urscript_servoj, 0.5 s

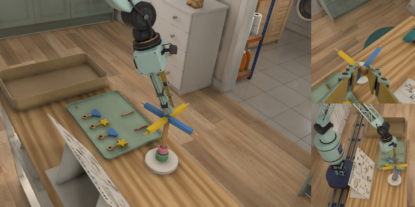R joints 21 31 106 -20 24 -140, 798 -353 292, 27 -25 -93, -70 -71 -1, 28. Torso joints 155. Camera 195 -1042 946, 51 64 -58, 82 -57 9
servoj([0.3751, 0.5395, 1.8461, -0.3427, 0.4229, -2.4483])
rq_move(214)
set_torso([0.155])

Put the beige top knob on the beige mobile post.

servoj([0.3696, 0.5436, 1.8479, -0.3738, 0.4226, -2.4130])
rq_move(225)
